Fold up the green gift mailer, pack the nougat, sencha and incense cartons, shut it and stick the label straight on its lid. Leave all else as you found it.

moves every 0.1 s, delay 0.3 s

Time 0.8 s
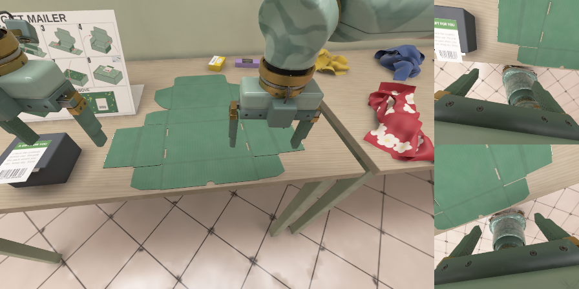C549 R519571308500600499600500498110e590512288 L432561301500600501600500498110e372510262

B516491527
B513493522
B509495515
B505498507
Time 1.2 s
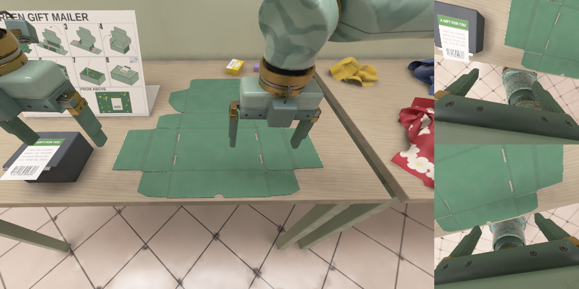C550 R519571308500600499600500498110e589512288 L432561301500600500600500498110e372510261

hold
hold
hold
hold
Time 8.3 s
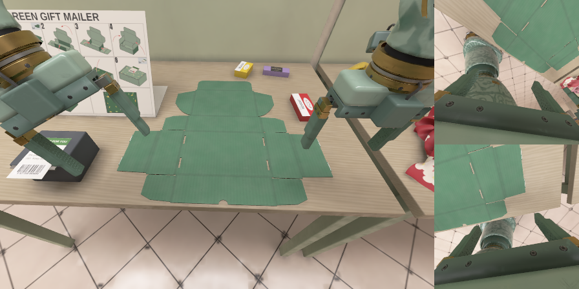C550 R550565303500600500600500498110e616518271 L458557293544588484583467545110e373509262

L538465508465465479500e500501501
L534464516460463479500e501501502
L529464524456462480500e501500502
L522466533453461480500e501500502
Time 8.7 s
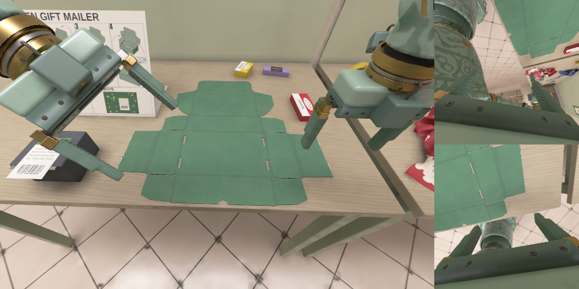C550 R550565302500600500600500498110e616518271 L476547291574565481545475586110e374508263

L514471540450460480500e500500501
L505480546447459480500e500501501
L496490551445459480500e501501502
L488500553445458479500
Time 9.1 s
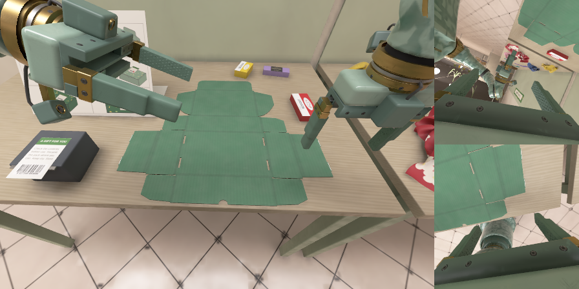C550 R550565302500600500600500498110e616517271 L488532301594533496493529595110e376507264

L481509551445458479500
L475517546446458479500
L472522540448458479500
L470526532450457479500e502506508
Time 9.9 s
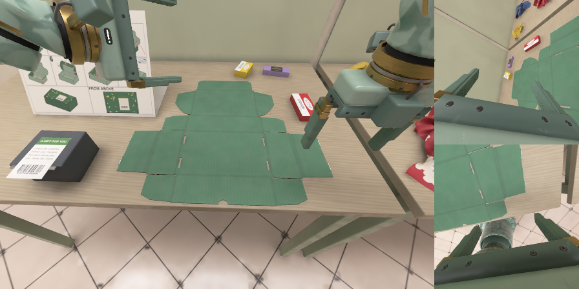C550 R550565302500600500600500498110e616518271 L477535339570531564506587451110e377508267

L475534481462464490500e502507508
L477531474465467493500e503505507
L480526469467469496500e502505507
L482521466469472498500e503505507
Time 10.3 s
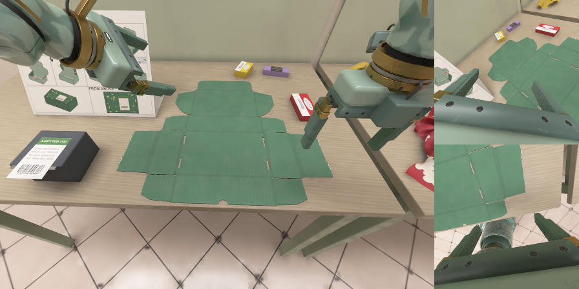C549 R550565302500600500600500498110e616518271 L465549341543561567559537428110e378511271

L483517466472475500500e504505507
L485513466475478502500e503504506
L486509467478481504500e503504506
L488505470481484505500e504505507
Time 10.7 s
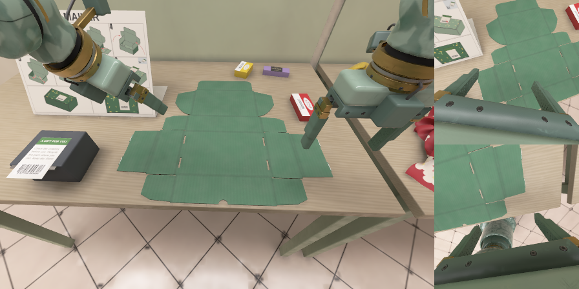C549 R550565302500600500600500498110e616518271 L456561329523586546588501452110e378514273

L489503473484487505500e502505505
L491501477486490505500e501504504
L492499480489492504500e503503504
L493498484491493504500e502502503
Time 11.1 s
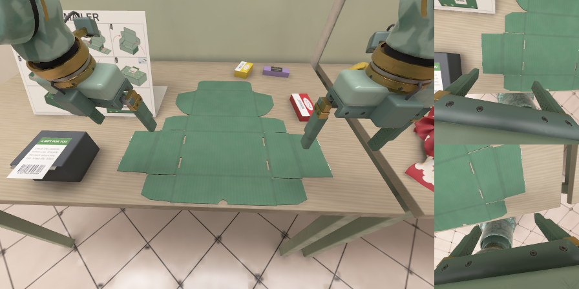C549 R550565303500600500600500498110e616518271 L450565316510597521598494480110e379516275

L494498487493494503500e502501502
L496499490495496502500e501503502
L498499494497498502500
L499499497
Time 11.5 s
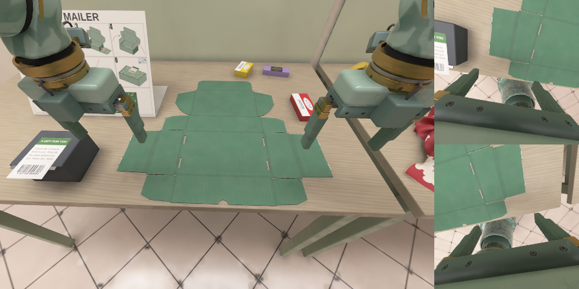C550 R550565302500600500600500498110e616517271 L447566308503600507600497492110e379517276

R500499499
hold
hold
hold
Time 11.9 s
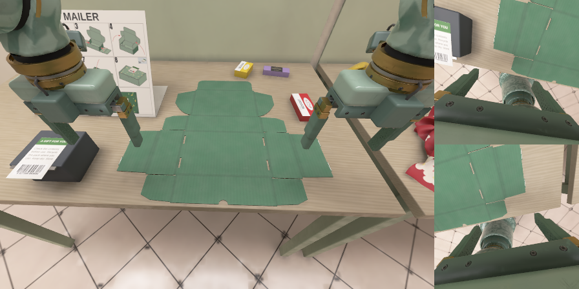C550 R550565302500600500600500498110e616518271 L446565305500600500600500497110e380517277

R500500500 L500501500
R500501500e500498500 Le500499500
Re499495499 L500501500499500500500e500496499
Re500492498 L500499499e500493498
Re500493498 Le500494497
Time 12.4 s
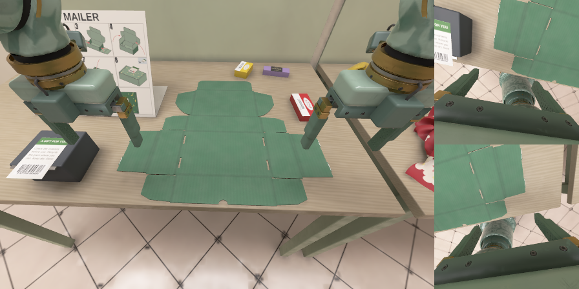C550 R550565303500600500600500498110e616518271 L446565305500600500600500497110e380518277

R500499500e499494498 Le500494497
Re499494498 L500500499e500494497
R500498498e499493498 L500498499501500500500e499494496
Le500496498
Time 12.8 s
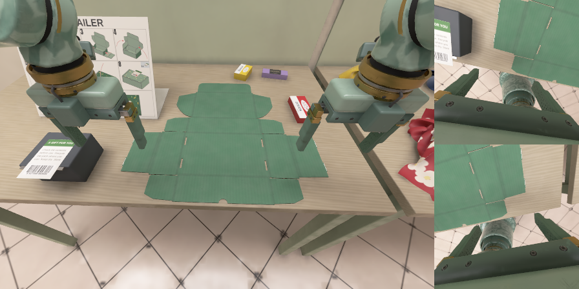C549 R550570305500600500600500498110e616519272 L446569307500600499600500497110e380519279

hold
L500500500
R500499500
hold
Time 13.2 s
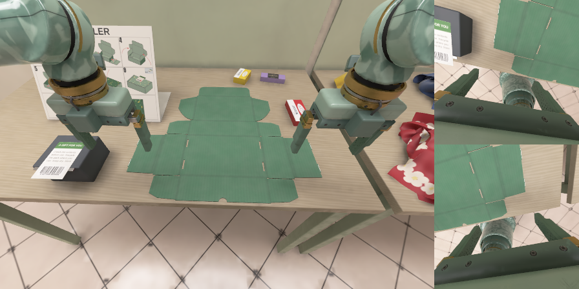C549 R550576308500600500600500498110e615523275 L446576311500600500600500497110e380524281

R500499500500500500460 L500499500500500500460
R494506512500500500460 L500505509500509500460
R486514529500500499460 L501511521499521499460
R481520541500500499460 L501516530499528499460
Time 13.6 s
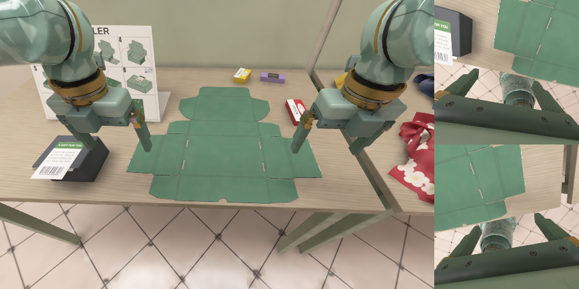C549 R551576308500600500600500498110e615524275 L446576311500600500600500497110e380524281

R480521544501500500460 L501517533499530499460
R481521543501500500461 L502516532500531499460
R481520543 L502516531500531499500
R480521544 L501517532500531500500
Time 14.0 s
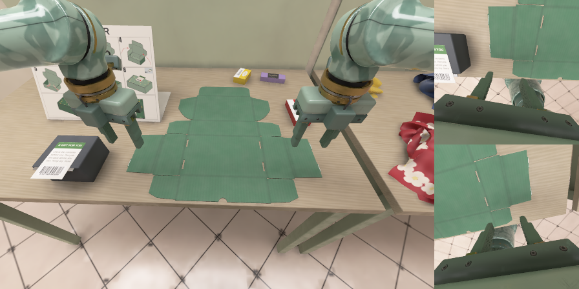C549 R547580316500600499600500498054e609526283 L446579317501600499598499478055e382528285

R480521544 L501516532500531500500
R480521544 L502515532500531499500
R480520543502501500500 L502516532500531499500
R480520544 L502516532500531499500
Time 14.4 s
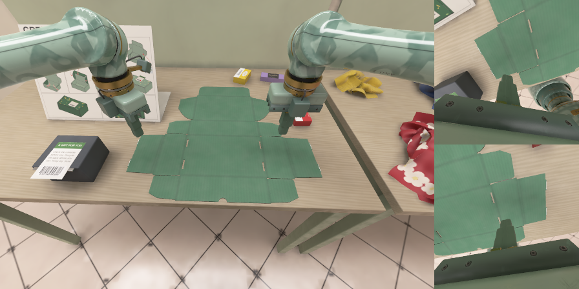C550 R537590336501600499600499498000e596532293 L447587332501600498575498434000e388537291

R481520544 L502516532500531499500
R486515531 L501516532500531499500
R493506513 L501516532500531499500
R499500503 L502514532501531499500
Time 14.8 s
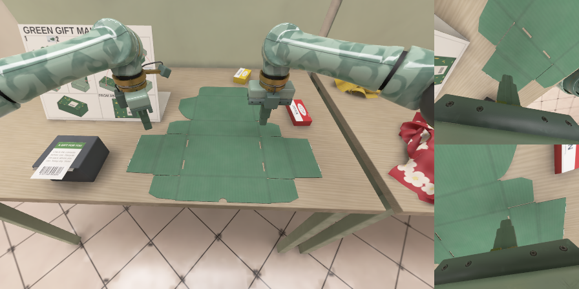C550 R529599354501600499600499497000e578539301 L447594345501600496540496408000e397545296

L503514531501530500500
L501511523501522500500
hold
hold
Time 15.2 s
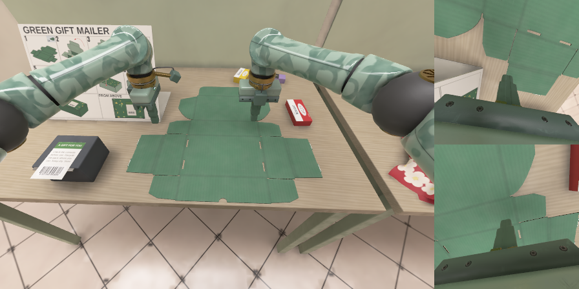C550 R525603362501600500600499497000e567543303 L448601359501600495496495400000e409552301

R500498499
hold
hold
hold
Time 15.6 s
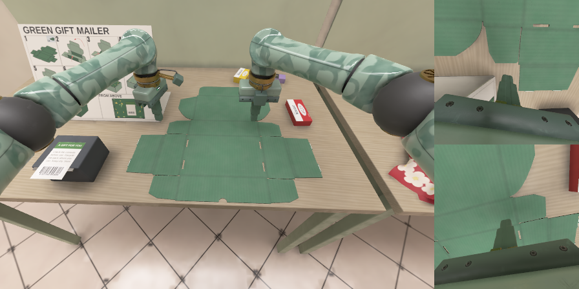C550 R525603362501600500600500497000e567543303 L448604365500600496477496403000e415553303

L500498499
hold
hold
R499518500 L503517500500501500500
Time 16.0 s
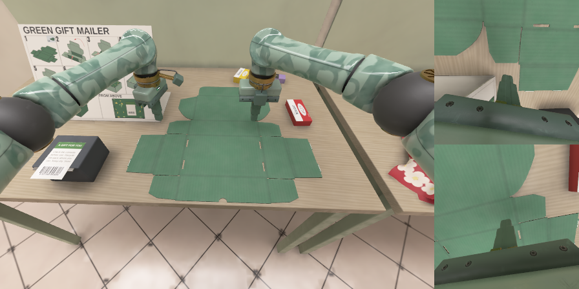C550 R525603362500600500600500497000e567543303 L448604365500600496477496403000e415553303

R498535501 L505533500
R498536501 L504535499
R499522501500499500500 L501522499
R500509499 L500510499
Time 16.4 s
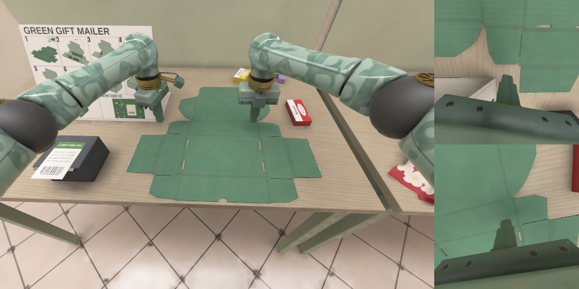C549 R525608363500600500600500497000e567544304 L449608365500600496476496403000e416555303

hold
hold
R500505499 L506505499
R501505498 L511502500500499501500
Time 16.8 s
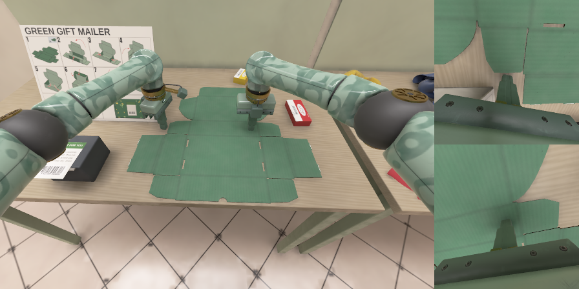C549 R524615364500600501600500497000e564550304 L449615366500600497476498403000e418559303

L512498500507500500500
L510494500514501499500
L506490500518501498500
L506489499518499498500
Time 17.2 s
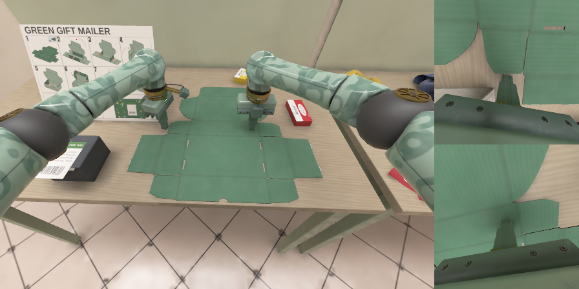C549 R525615363501600501600499497000e565550304 L451614366499600497477497403000e419559303

L507488498513493496500
L509488497506486495500
L510487498502483494500
L512486498500482494500
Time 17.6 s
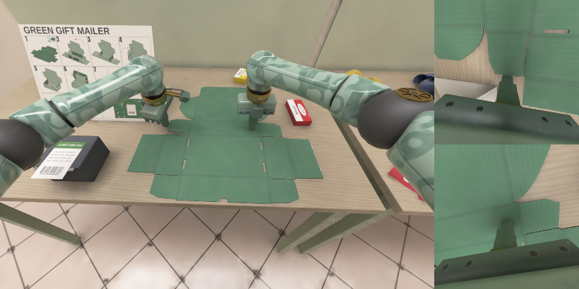C549 R525615363501600500600499498000e565550303 L452610366499597523479522405000e408561299

L510483498497484496500
L513481498494488497500
L518482500491495499500
L522485501489503501500
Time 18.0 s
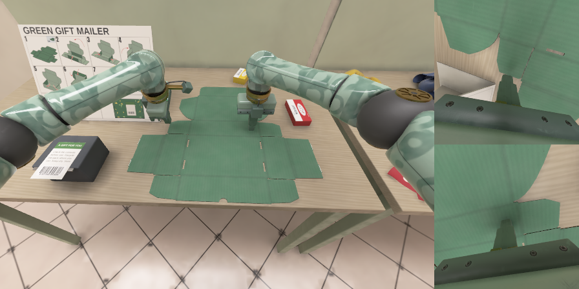C549 R525615363501600500600499498000e565550303 L455605365500597525504525403000e406559299

L527491500488508501500
L530498500489509501500
L530506500491507501500
L528511500494505501500
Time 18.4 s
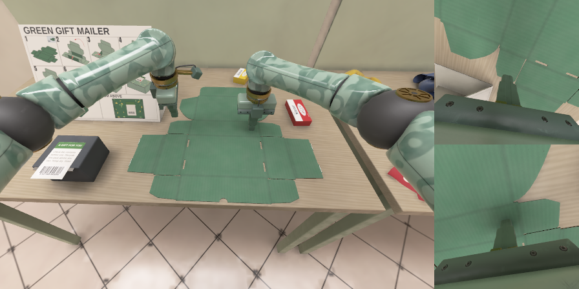C549 R525615363501600500600499497000e565550303 L463598365500599512508512401000e415553303

L525516499497503500500
L521519499
L516522500
R502504499 L511523500501500500500
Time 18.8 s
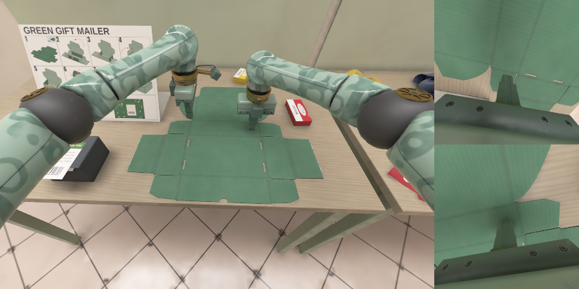C549 R525615363501600500600499497000e565550303 L476602364500600499498499400000e432551306

R514497498500497500500 L506518500
R530490497499494500500 L502511500
R546488496498491501500
R554493495498490501500 L500501499
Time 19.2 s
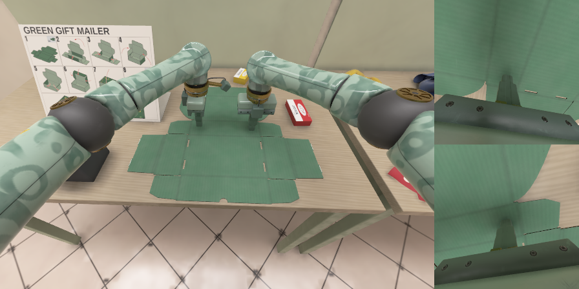C549 R525615363500600500600500498000e565550303 L482611364500600499498499400000e440555306

R555501495498489500500
R550505497498490500500
R531509498
R511512499
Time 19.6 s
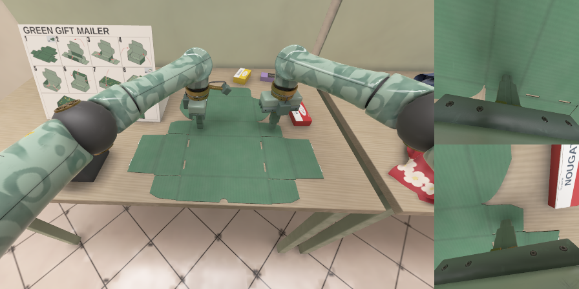C549 R542611362500600499600500509000e579549300 L482613364500600500498500400000e441557305

R500509499500500499500
hold
hold
hold
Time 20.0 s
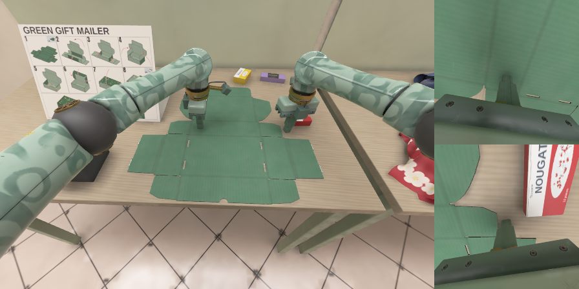C549 R555615361500600497598501518000e587551298 L482613364500600500498500400000e441557305

hold
R499479499 L497483500
R498455499 L493466500
R497442500 L491454500
R491448499500502500500e496469503 L489455499
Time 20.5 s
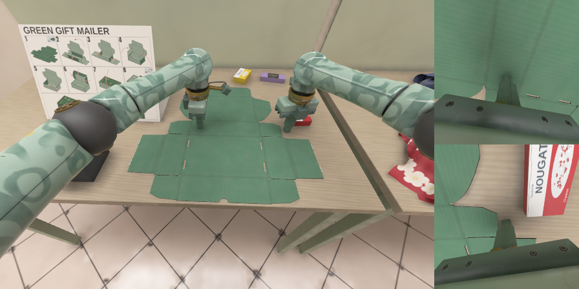C549 R555615361500600497598500518000e587551298 L482613364500600500498500400000e441557305

R472468501500506500500 L485463500
R452487503501509500500 L479475500499501500500
R442498503502511500500 L471489501498506500500
R444501503502511500500 L465499502497512500500
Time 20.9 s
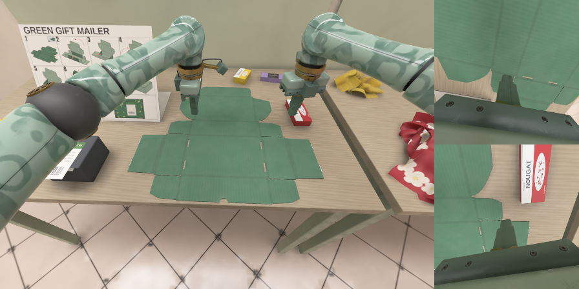C549 R553594361500600498599500516000e587541298 L478595364500600500497500400000e436549307

R456513502502509500500 L464507501497514500500
R470528501501506500500 L466512501497513500500
R486544501 L471524500498508500500
R495551500 L475535500
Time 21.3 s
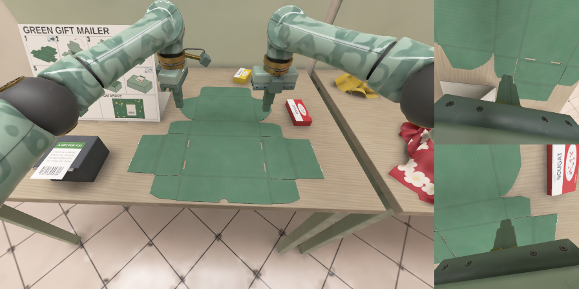C550 R530593362500600499600500501000e574538302 L466591365500600498486498401000e428547306

R500542499 L477542500e485521493
R501525499 L479540500
R501510500501500500500 L487531499
L495521499
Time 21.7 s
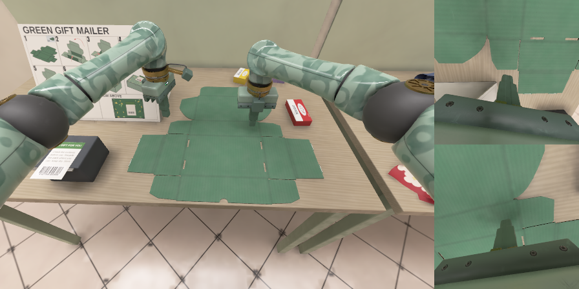C550 R524611362500600499600500497000e566546303 L454602365500600496477496403000e421553304

L500511500
hold
hold
R502505499 L509502500
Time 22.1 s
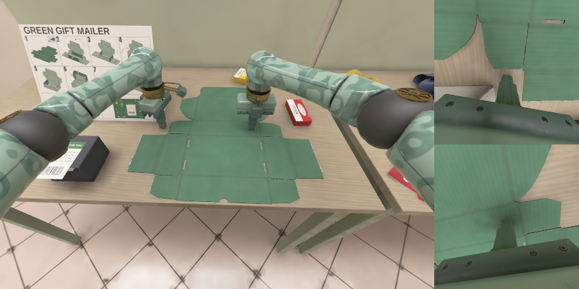C549 R525615363500600500600500497000e565550303 L449613366500600496477496403000e418560303

R504505498 L517502500501501500500
L517498500508501500500
L510494500515501499500
L505490500518501498500
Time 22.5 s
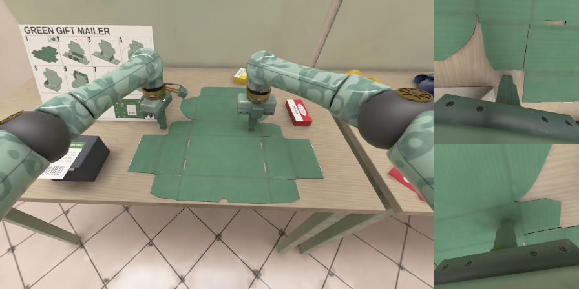C549 R525615363500600500600500497000e565550304 L449614366500600496477496403000e419560303

L505489499518499498500
L507488499513492497500
L508488498506486495500
L509486498502483494500
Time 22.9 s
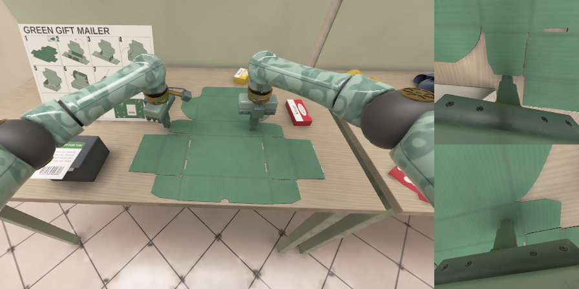C549 R526614363500600500600500497000e567550303 L453611366499599517476516404000e411562300

L510485498500482494500
L514483498497484495500
L517482498494488496500
L521483499491495498500
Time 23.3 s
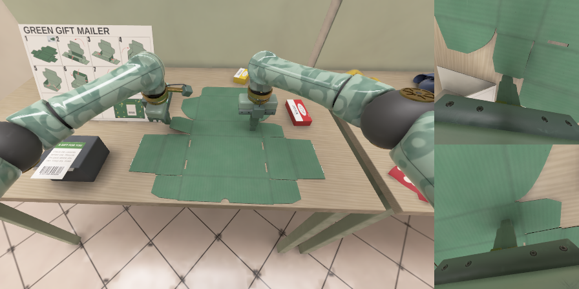C549 R526615363501600500600499497000e567550303 L454607365500597526494526404000e407562298

L525485500489502500500
L529491500488507501500
L531498500488509501500
L530505500491508501500
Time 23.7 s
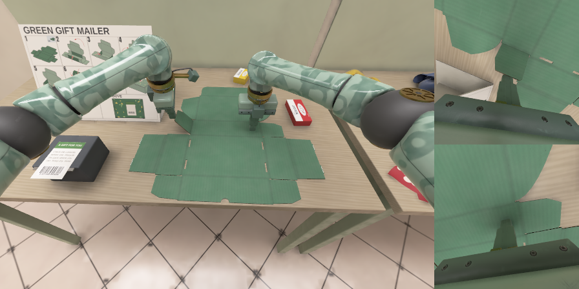C549 R526615363500600500600500497000e566550303 L460600365500598518511518402000e412557302

L529510499495506501500
L526516499498503500500
L522519499
L516522500500500500500
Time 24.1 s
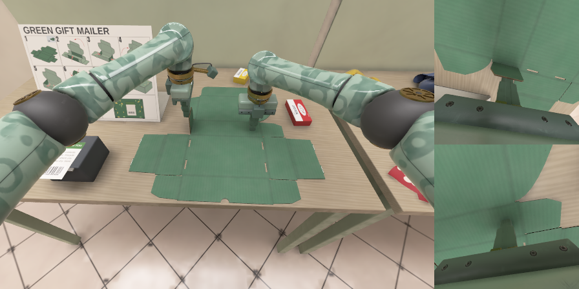C549 R525615363500600500600500497000e566550303 L474600365500600501499501400000e429552306

R500505499500500500500 L511523500
L506518500
L503511500
L501505501
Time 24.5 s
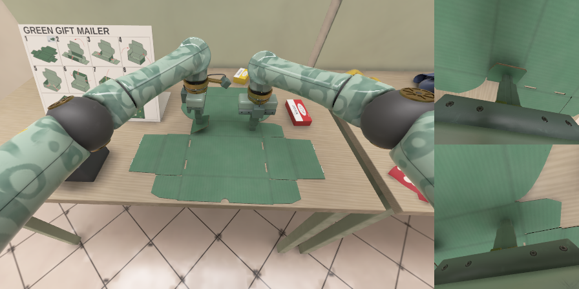C549 R526615363500600500600500497000e566550303 L481607364500600499497499400000e440555306

hold
L500502500
hold
hold
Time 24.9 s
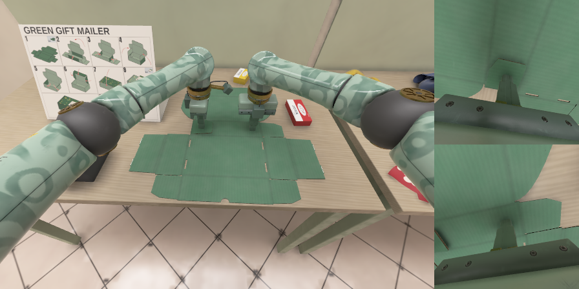C549 R526615363500600501600500497000e566550303 L483612364500600500497500400000e442557305

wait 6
R500484499 L497485500
R500463499 L493468501
R500447500 L490455501
R503449498e504470500 L489455499
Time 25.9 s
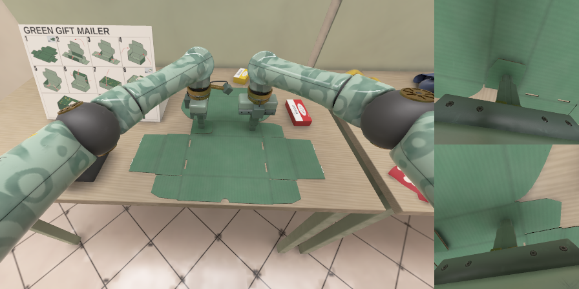C549 R526615363500600501600500497000e566550303 L483612364500600500497500400000e442557305

R518466497499495500500 L485463500
R536484497498489500500 L484475500
R547495496497486500500 L498494502
R548502496497486500500 L514511503
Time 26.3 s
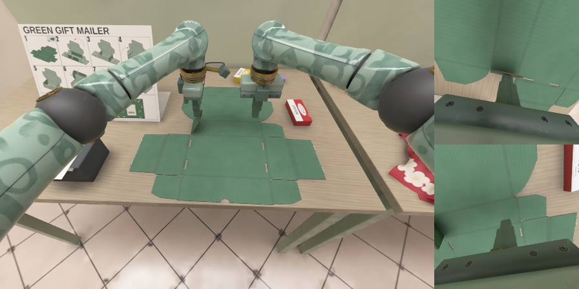C549 R526597362500600501600500497000e569540303 L480597364500600500497500400000e437550307

R541520497498491500500 L515527502
R531536498 L506536500
R525545498 L500541500
R523543498 L499539499
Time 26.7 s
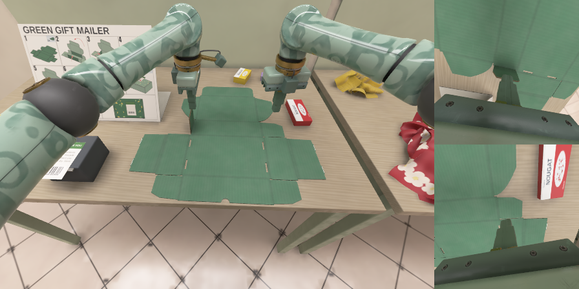C549 R543593361500600498599500515000e581538300 L479593365500600500497500400000e438548307

R515534498500500500500 L500531499
R505522499 L500521499
R499510500 L500510500
hold
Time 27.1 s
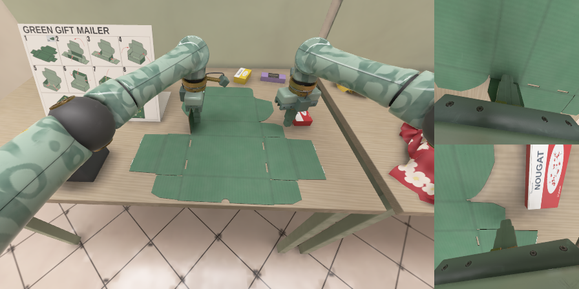C550 R553607361500600497598500518000e587548297 L480607365500600499497499400000e441556305

hold
R495503499 L502504499
R491502498501501500500 L504504499
R490499498507501500500 L504504499500501500500
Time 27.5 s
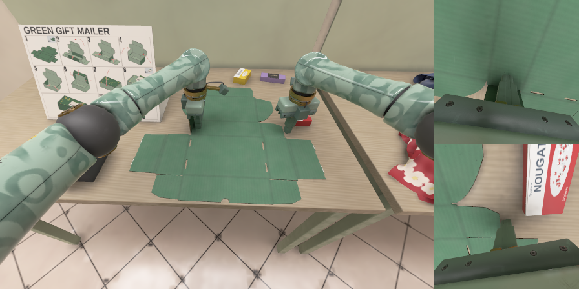C549 R556615361500600497598500518000e587551298 L480614366500600500497500400000e441558305

R492494499514500500500
R493490499518499500500e528493486
R493488499518500501500
R491488499513506503500
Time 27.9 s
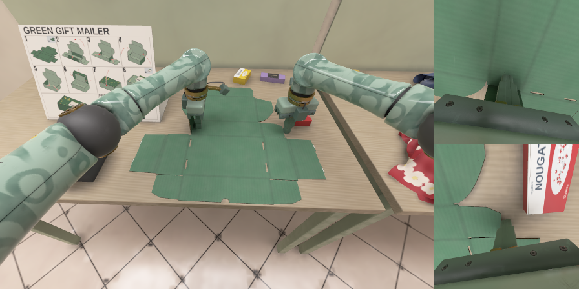C549 R555615361502600502599498516000e589551297 L481613366500600500497500400000e442558305

R490487498506514505500
R489486498502518506500
R488486498500517507500
R485485499497515506500
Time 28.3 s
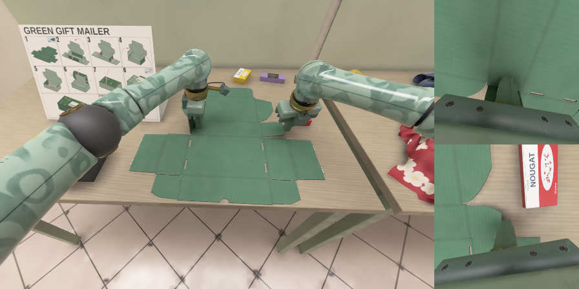C549 R554611360503597525599494512000e599549292 L481614366499600500496500400000e442558305

R482483499494512505500
R477484500491505503500
R473487501489497501500
R469494502488492500500
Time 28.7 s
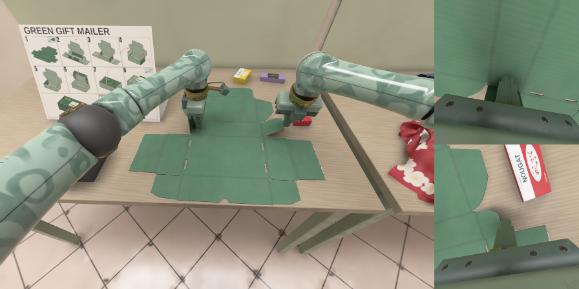C549 R551605360503597525599501487000e598545293 L481614366499600500496500400000e442558305

R468499503488491500500
R470506503491493500500
R472511502494495500500
R475517501
